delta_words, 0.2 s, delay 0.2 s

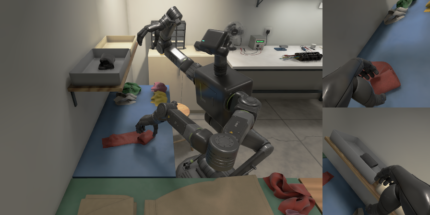R -80 317 1116, -36 92 -16, -85 -39 -36, 62, tips 15 8 124, 21 85 125, 4 85 125, -12 86 121, -27 88 110. L -67 674 798, -7 100 4, 84 8 -54, 51, tips 15 -14 124, 21 -80 125, 4 -80 125, -13 -81 122, -28 -83 109. Base. Camera 1538, 0 55 84, 100 0 0

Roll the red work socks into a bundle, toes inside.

R right 0 open 1i500501499m500500500r500500500l500500499 L left 1 down 30 away 1 tipaway 1 cw 4 tipleft 1 open 1t500500500i500501500m500500500r500500500l500501500 B500500500
